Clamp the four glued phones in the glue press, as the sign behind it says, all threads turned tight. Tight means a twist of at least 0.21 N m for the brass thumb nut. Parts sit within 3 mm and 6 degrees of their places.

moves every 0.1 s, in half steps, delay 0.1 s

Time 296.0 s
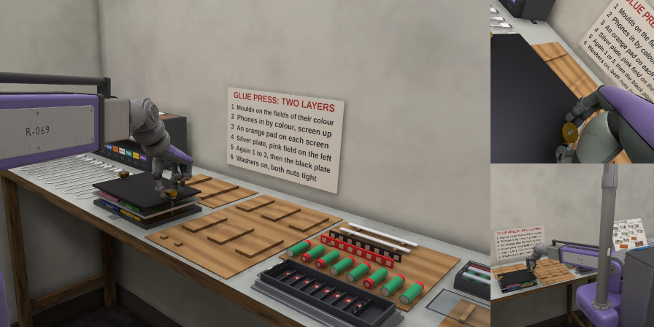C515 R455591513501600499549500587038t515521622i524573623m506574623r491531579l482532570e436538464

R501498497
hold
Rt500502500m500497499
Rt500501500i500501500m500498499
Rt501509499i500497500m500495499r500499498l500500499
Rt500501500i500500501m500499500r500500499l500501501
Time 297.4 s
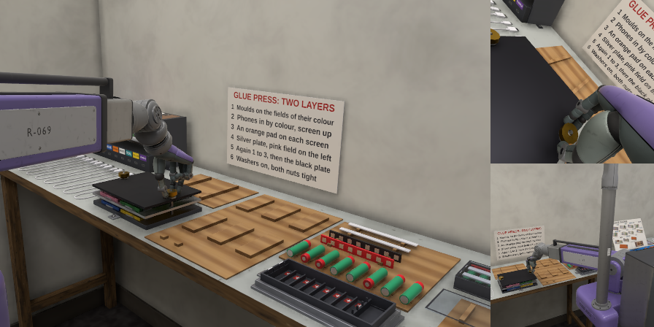C515 R455591513500600500546500589025t515528623i524567623m506568623r491532578l482532570e438538463

Rt502521492i498490497m500491496r500499496l501499497
Rt504533485i497484495m500485493l502499496
R501498497500506500500t504534484i497482494m499484493r500499496
R501498497500538500500t504534484m499484493r500499496l502499496
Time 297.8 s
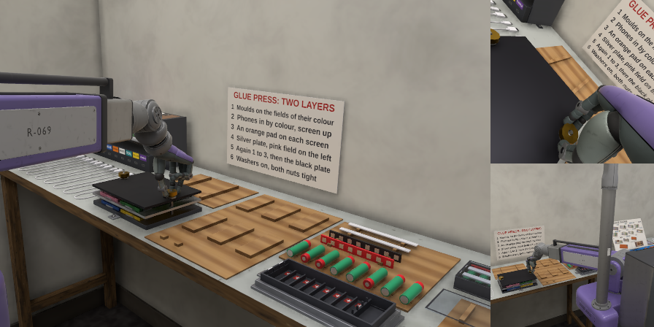C515 R455591513500600500546500589021t516529621i523565623m506566622r492531576l482531568e438538463

R502498499500574500500r500499496l501499496
R502498499500594500500t502529487i498484495m500484493r500499496l501499496
R504498498499600498500t503531485i498483495m500481492r500499496l501499496
R505498496499602498500t505531485r500499496l501500497
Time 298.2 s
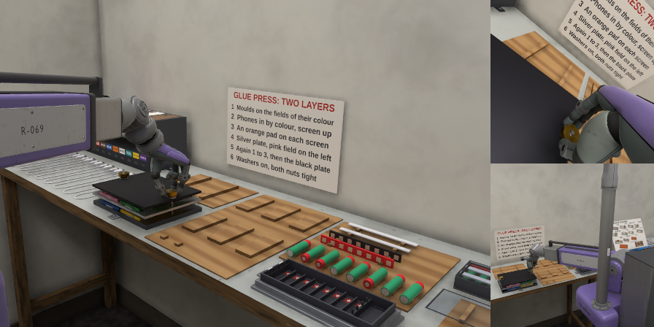C515 R454591514500600500578500563019t514531621i524564622m506567623r492530572l483530563e430538469

R505498496499596498500i497485495r500499496
R504498494499564498500m497480491r500499496l500501498
hold
Rt508532484i497486496r500500496l500501499
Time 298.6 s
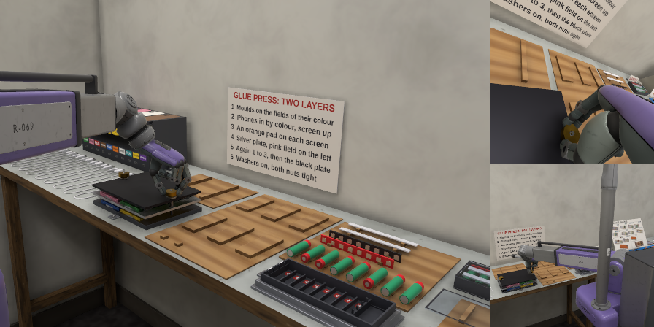C515 R455591514500600501600499507019t513531621i524562622m508567623r492528568l484530559e424538483

R503498492498502501500
hold
hold
R503498492498546501500
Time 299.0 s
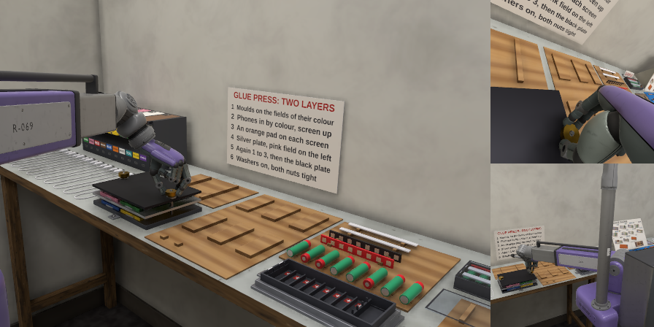C515 R455591514500600500600500505019t514531621i524563623m506567622r492528565l483531557e423538484

R504498494500582500500
R502498495500568500500
R501498493498530501500
R500498491498508501500
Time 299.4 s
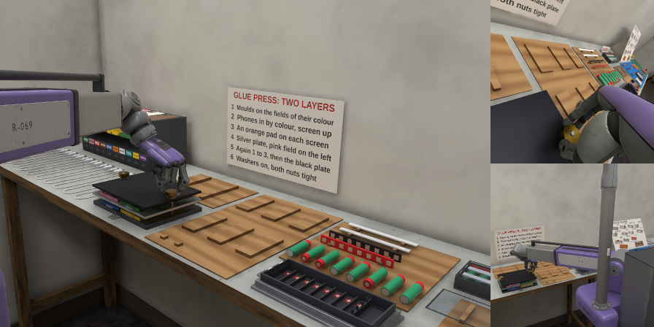C515 R455591515500600501595500469019t514531621i524563623m506567622r492528565l483531557e424538494

hold
hold
R501498493498546501500
R501498493498584501500
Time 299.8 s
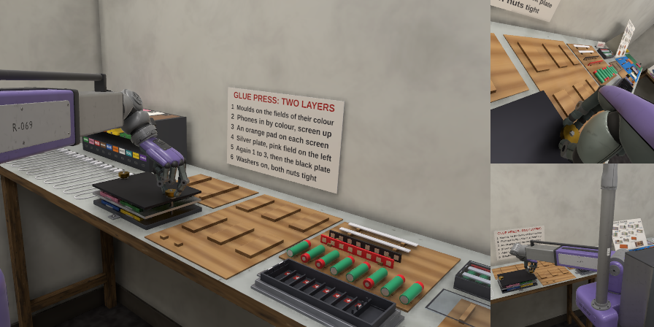C515 R455591515500600500594500466019t514531621i524563623m506567622r492528565l483531557e424539495

R501498493498570501500
R499498494498532501500t508532484r500501497l501500500
hold
hold
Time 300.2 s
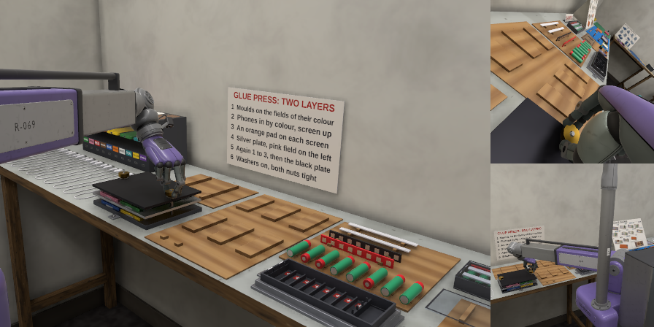C515 R456591515501600500573499432019t513531621i524562622m506567622r492529565l483531557e428539505

Rt507526489i498490497m499485494r500500499
Rt502509497i499497499m500495498r499500500
Rt499500500i500501500m500501500r500500501l500500501
Rt500499500
R497498495i499500500m500501500
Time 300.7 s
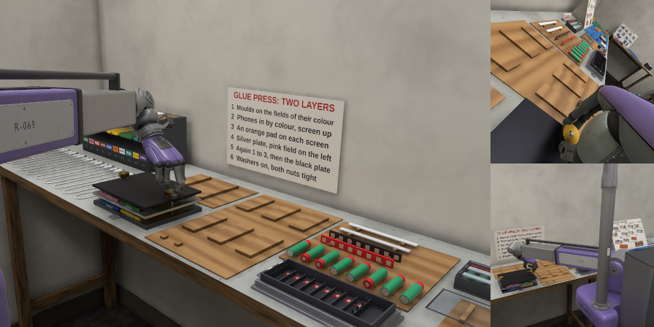C515 R455591514500600499573499431023t513528622i524564623m506568623r492529565l483531557e428539506

Rt500500499i499500500m500501500r500500499
Rt499499499i500502500m500503500
Rt500493499i500507500m500506500r499500503l500500503
Rt501492500i500510500m500507500r499499505l500499506
Rt501495501m500504500r499501509l500501509
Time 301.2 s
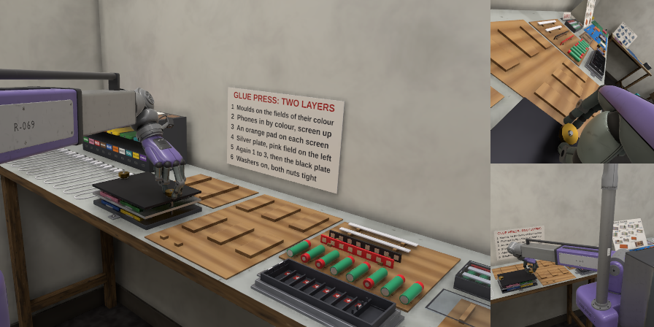C515 R455591514500600499573499431029t513525621i524568623m506572623r492529566l483531558e428539506

R501498497501494502500t501499501i500502500m500501500l500501505
R501498497501458502500m500498500r500502505l500501503
R501498497502420499500t501501500r500501503l500500502
R498498496502400499500r500501503l500501506
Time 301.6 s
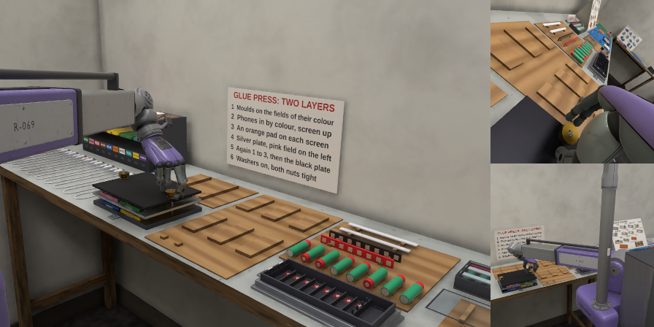C515 R455591514499600499579500439039t514521622i524574623m506575623r492530575l483531565e427539503

R497496497500394500500
R498496496500392500500l500501502
R498498496502392499500l500501501
R498498496503392501500
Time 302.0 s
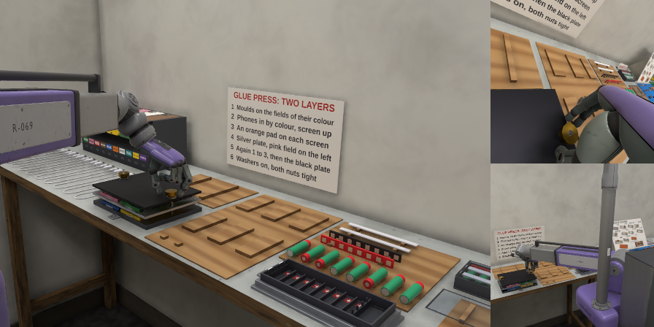C515 R455591514500600499600500505038t515521622i524573623m506574623r492531578l482532570e424538484

R498498496503392501500
R500498496503392501500l500500501
R502498495503398501500
R503496497504434498500
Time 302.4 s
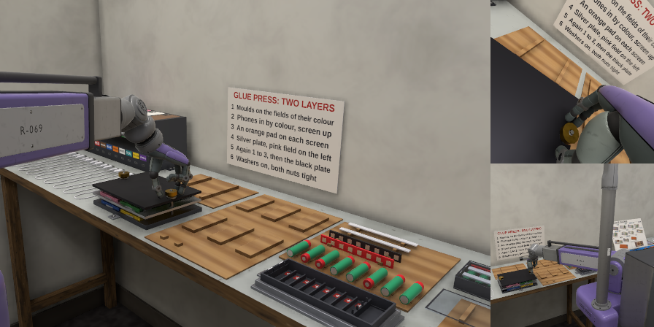C515 R454591514500600498570501572038t515521622i524573623m506574623r492531578l482532570e432538467

hold
R501498497503494501500
hold
R501498497
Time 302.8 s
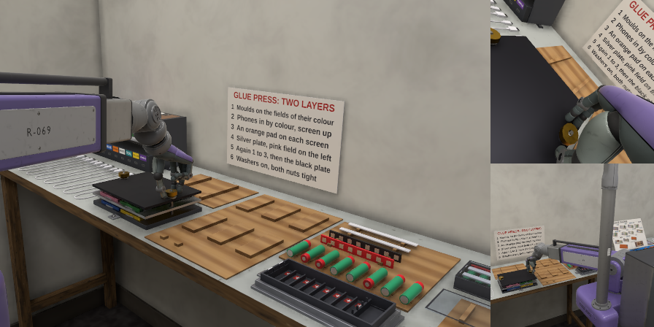C515 R455591514501600500546500589038t515521622i524573623m506574623r492531578l482532570e437538463

hold
Rt500503500i500498500m500497500
R501498497t501507499i500497500r500500499l501500500
Rt500501500i500499500m500499500l500500501
Rt500504500i500498500m500498500
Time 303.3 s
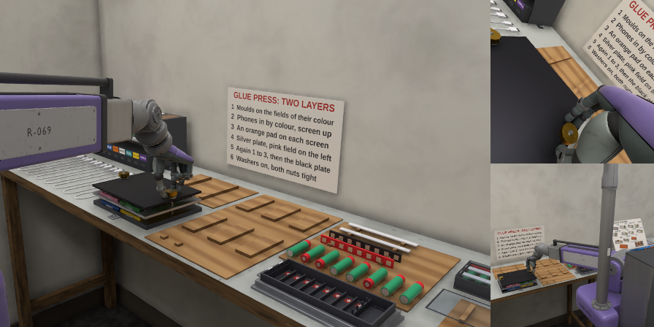C515 R455591513500600500546500589033t515524622i524572623m506572623r492531578l482532570e438538463

Rt501512497i499493499m500493498r500499497l500500498
Rt500501500i500498500m500497500r499500500l500500501
Ri500497501m500496501
Rt500505499i500499500m500498500r500501500l500500501
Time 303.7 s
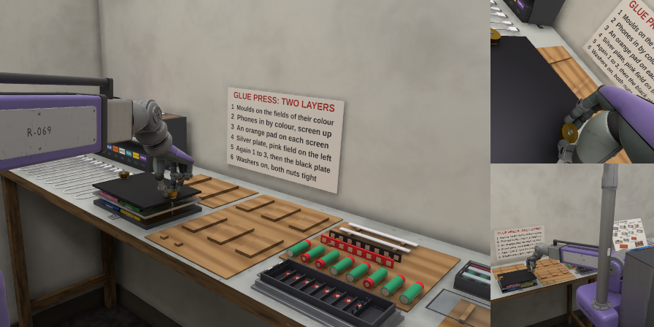C515 R455591513500600500546500589024t516529621i523568623m506568622r491531577l482532569e438538463

Rt501519494i499492498m500492497r501499496l501500497
R501500497t502520493i499491497m500491496l502499496
R501500497500520500500t502520493i499491497m499490496r500499496l502500496
R502498499500558500500t502521492i499490498m499489496r500499496l502500496
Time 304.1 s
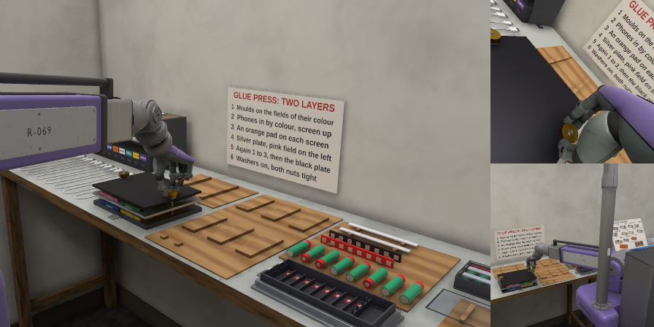C515 R455591513500600500546500589021t516530621i524566623m506567622r492531576l482532568e438538463

R502498499500588500500t502523491i498489497m499487495r500499496l501499496
R502498499500600500500t504525490i498488497m499485494r500499496l501499496
R504498498500602500500t508528488i497487497m499482493r500499496l501499496
R504498498499602498500t511530485i496485495m500482492r500499496l501500497
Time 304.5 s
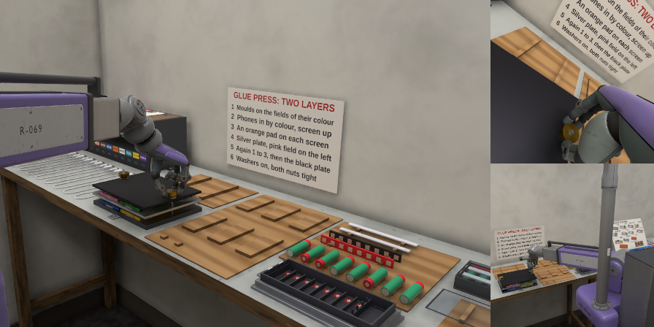C515 R454591514500600500583500556019t510532621i525565622m505567622r492529571l483531562e429538470

R502498499499582498500t513531485i497484495m500485494r500499496l500500497
R501498502499544498500t515531485i497484495r500499496
Rt517531485m500489495r500500496l500501498
hold
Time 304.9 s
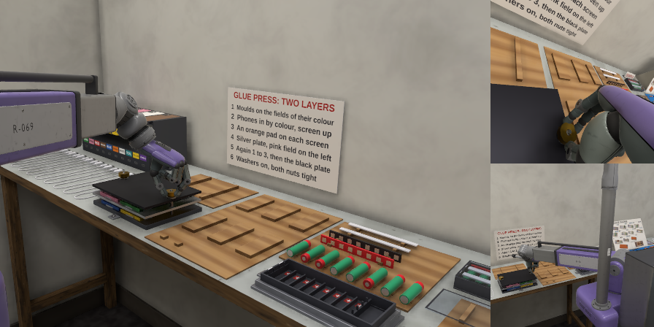C515 R455591513501600500600499505016t506533620i525564622m505562621r492528567l483530558e424539483

Rt519531484i496483495r500500497
R501498502501508502500
R501498502501546502500t521531483r500501498
R500498504501578502500
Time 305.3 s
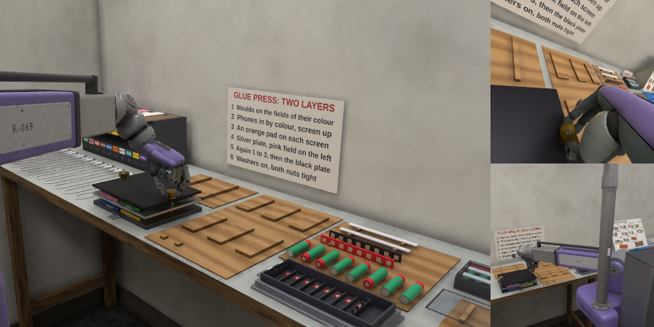C515 R455591513501600500600499503015t506533620i524566623m505561621r492528565l483531556e424539484

R500498509501564502500t511529486i498485495m500492496
R502498510501530502500
hold
hold
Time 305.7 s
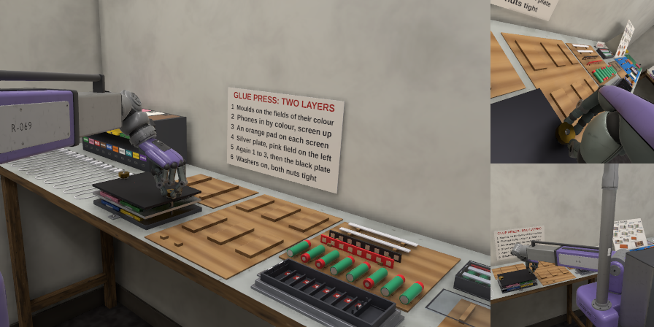C515 R455591512501600500594499465009t503538618i523564622m505560620r492529564l483531556e424539494

Rt515523490
Rt513515494i499491497m500496498r499500502l501500503
Rt512497501i500501500m501506501r499501506l501499507
Rt510486504i501508501m501512503r499500509l499501509
Rt511484504i500508501m501513503r499502510l499501511
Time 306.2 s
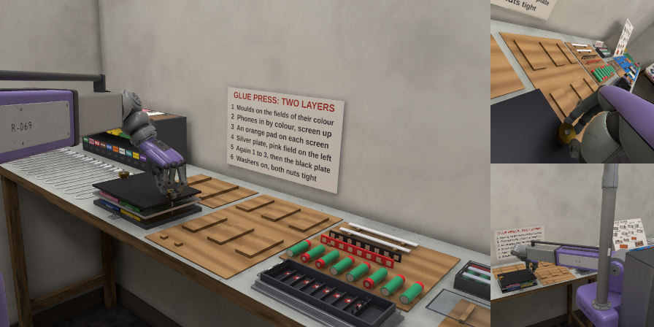C515 R455591513501600499594499465011t502537618i523565622m505561620r492529567l483531559e424539494

Rt514486503i500507501
R500498500t507494501i500503500m500503500r500501503
R499498498500500500500t502499500r500501501l500501502
R499492498l500501502
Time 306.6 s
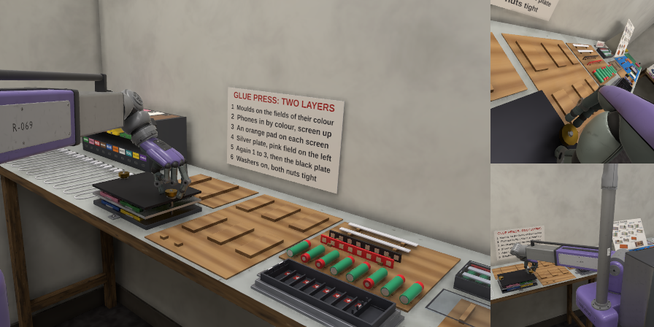C515 R455591514500600500594500465039t516520622i523573623m506574623r491531578l482532569e424539495

R498468501500494500500m500501500
R495444503501488502500t499500500
R490454507501476502500
R487478510500466500500
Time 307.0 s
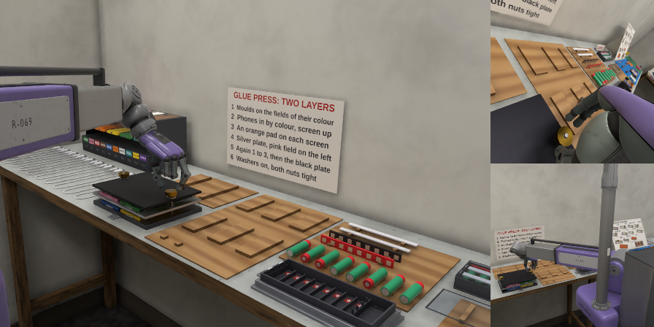C515 R455586514500600500595500469038t516521622i524574623m506574623r491532579l482532570e424534494

R484494512500460500500
R482498513500460500500
R482498513500460500500
R484498514502460499500
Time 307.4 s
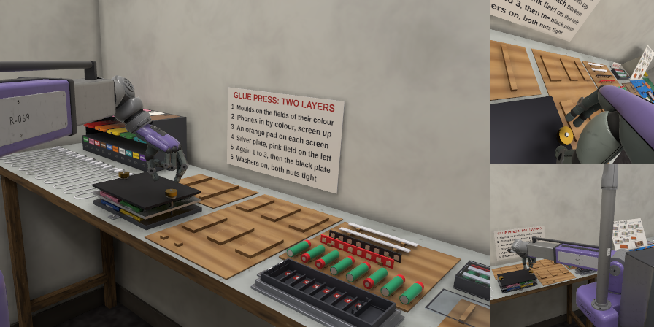C515 R451583517500600499600500494038t515521622i524574623m506574623r491532579l482532570e421532490

R484498514502460499500
R484498512500460500500
R482498513501460502500
R484498514503460501500
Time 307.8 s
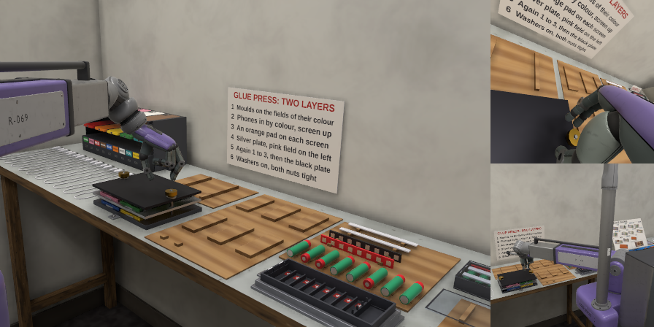C515 R448583520501600499598500522038t515521622i524574623m506574623r491532579l482532570e419532486

R484498514503460501500
R484498512500460500500
R484498512500460500500
R484498514501460502500
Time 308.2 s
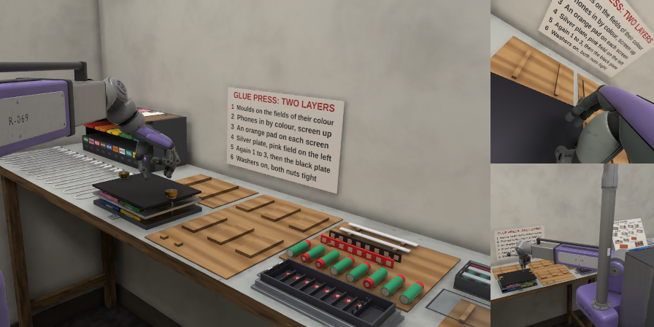C515 R445583523501600499588500548038t515521622i524574623m506574623r491532579l482532570e419532482

R484498514503460501500
R484496512503460501500
R484498512500460500500
R484498514500460500500
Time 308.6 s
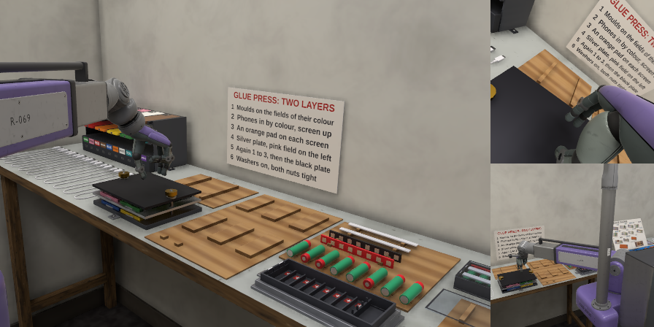C515 R441583527500600500571500571038t515521622i524574623m506574623r491532579l482532570e421532479

R484498514501460502500
R484496514501460502500
R484496514500460500500
R484498514502460499500
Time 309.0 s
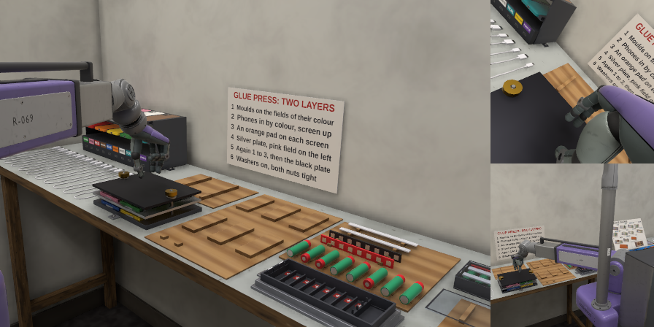C515 R438583530500600499548500588038t515521622i524574623m506574623r491532579l482532570e424532479

R484498512503460501500
R484498512501460502500
R484498514501460502500
R484498514500460500500
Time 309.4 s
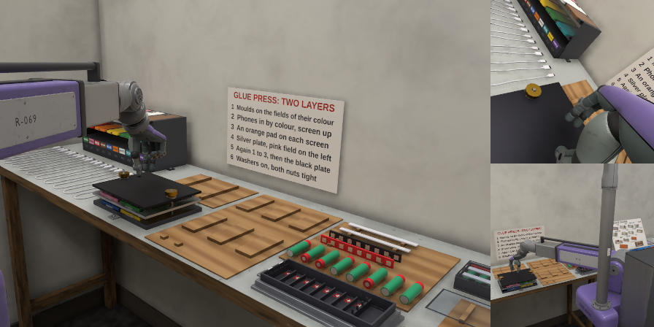C515 R434583533501600500522500598038t515521622i524574623m506574623r491532579l482532570e427532480

R484498512500460500500
R484498512500460500500
R484498514501460502500
R484498514501460502500
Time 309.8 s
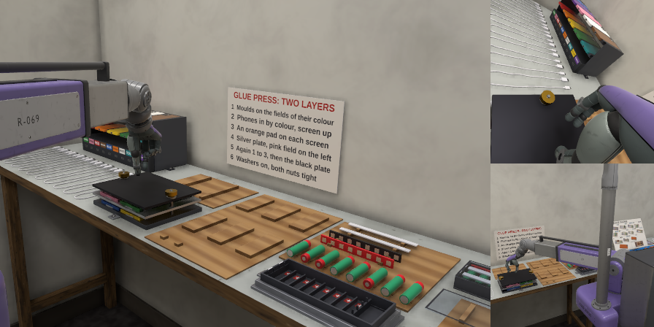C515 R431583536501600500494500600038t515521622i524574623m506574623r491532579l482532570e431532484

R484496514500460500500
R483496515500460500500
R483498515500460500500
R484498512501460502500
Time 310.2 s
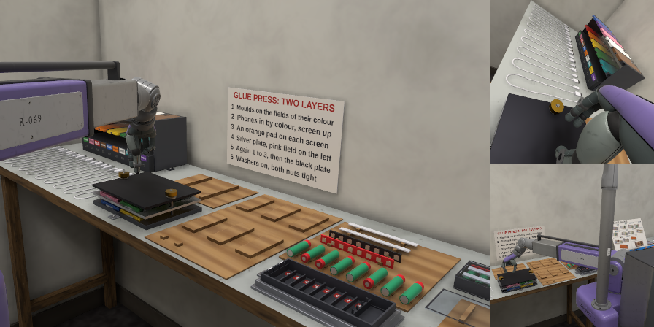C515 R427583539501600500466500594038t515521622i524574623m506574623r491532579l482532570e434531489

R484498512501460502500
R484498514498460501500
R484498514498460501500
R484498514500460500500
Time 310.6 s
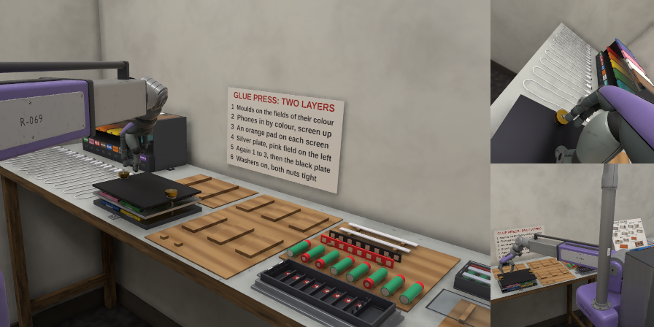C515 R424583542501600500441500581038t515521622i524574623m506574623r491532579l482532570e437532497

R485498511501460502500
R485500511501460502500
R487502510500460500500
R487504510500460500500
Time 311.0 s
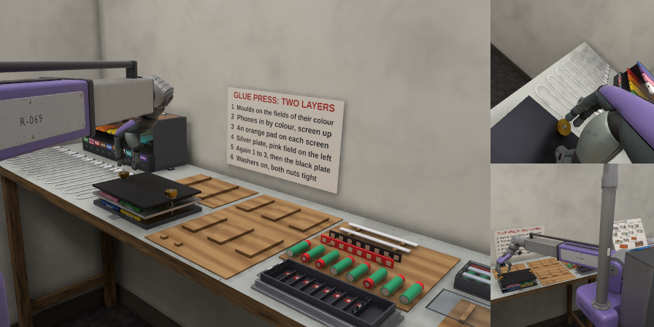C515 R421583545500600501421500561038t515521622i524574623m506574623r491532579l482532570e439532506

R489508510500464500500
R489516510500470500500
R490528507500482500500
R491536504
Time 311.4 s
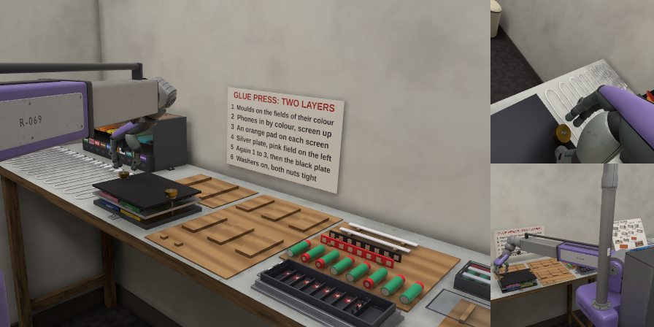C515 R418585548500600501408500540038t515521622i524574623m506574623r491532579l482532570e440534515

R495526503
hold
hold
hold
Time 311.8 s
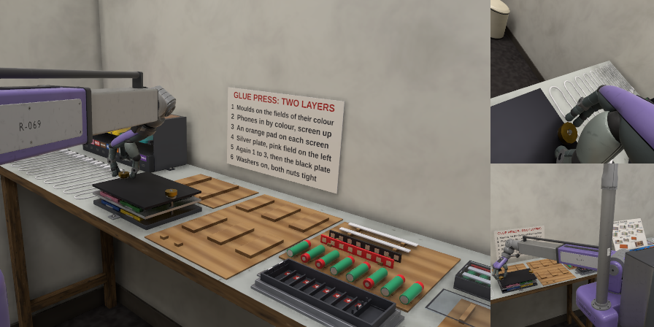C515 R417591549500600500407500537038t515521622i524574623m506574623r491532579l482532570e439539517

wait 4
R500496496t500503500i500497500m500497500
Rt500507499r500499498l501500500
R500496496t500501500i500499500m500499500r500499499
Rt500503500i500498500m500497500l500500501
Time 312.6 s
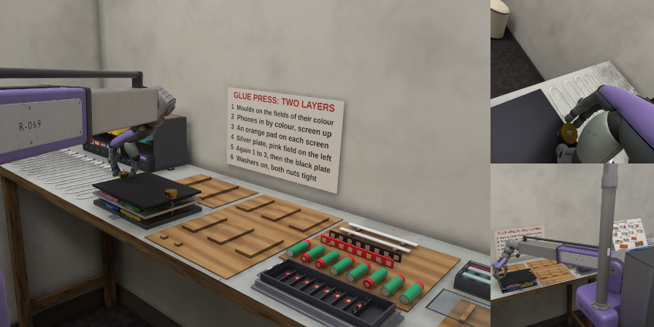C515 R417591549500600501407500537032t515525622i524571623m506572623r491532578l482532570e439538517

Rt500503500i500496500m500495500l500500501
Rt500504500
Rt500504500i500496500m500495500
Rt500501500i500496500m500495500
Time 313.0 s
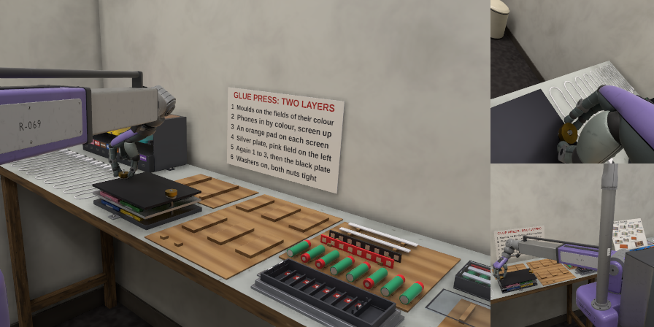C515 R417591549500600501407500537026t515527622i524568623m506568623r491531578l482532570e439538517

Rt500503499i500498500m500498499
R501498497498500501500t502517494i499492498m500492497r500499497l501500498
Rt503529488i498486496m499486494r500499496l501499496
R501498497500506500500t504534484i498483495m499483493r500499496l502499496
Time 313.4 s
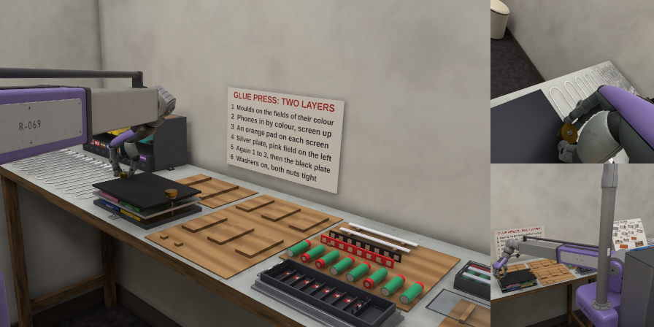C515 R417591549500600500407500537022t515529621i524566623m506566623r491531577l482532569e439538517

R498496496502538499500t505532485r500499496l502500496
R498496496500574500500t505533484i497482494m500483492r500499496l502500496
R498496496500596500500t507532484r500499496l501499496
R499496498502602499500t510533484i497483495m500482492r500499496l501499496
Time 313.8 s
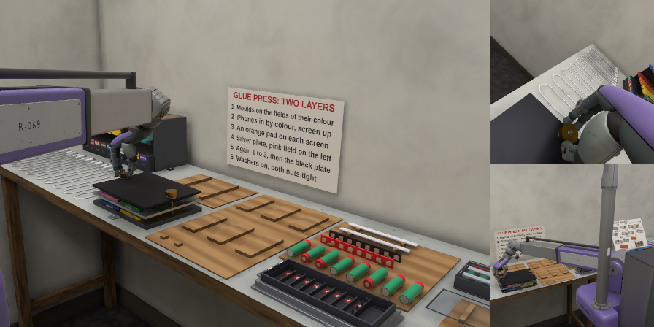C515 R417591548500600499424500565020t510530621i524564622m506566623r491530573l484531563e437538511

R499496498502604499500t512533484r500499496l500499496
R499496498502602499500r500499496
R500498500502602499500t513534483i496485495m497480491r500499496l500500498
R503498501501602497500t512533484r500500496l500501499
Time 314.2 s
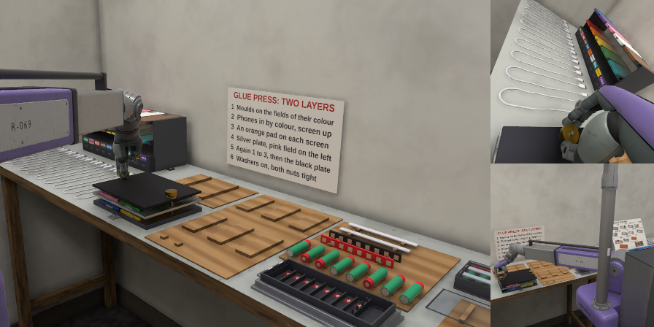C515 R416591548499600499484501599019t512531621i525562622m508567623r492528569l484530559e424538498

R504496500501602497500
R504496500501604497500
R506496499501604497500t507532484r500500497l500501500
R506496499501598497500
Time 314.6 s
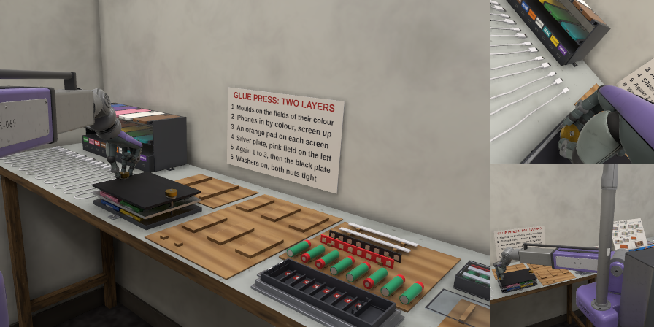C515 R416591549499600500551501586019t516531621i524562622m504567623r492528566l483531557e407538497

R505496497501566497500
hold
R506496495
hold
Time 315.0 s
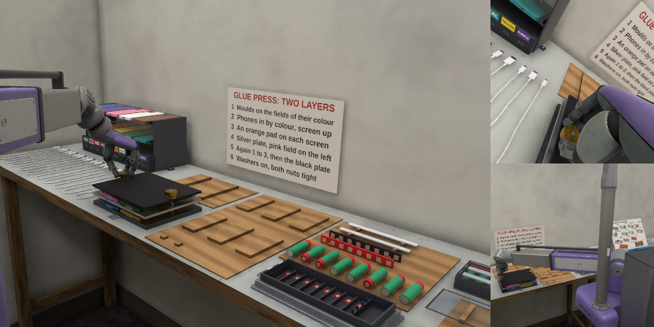C515 R416591549500600501579499562019t515531621i524562622m504567623r492528565l483531557e398538503

hold
R506496495498546501500
R506496495498584501500
R505496496497572499500
hold
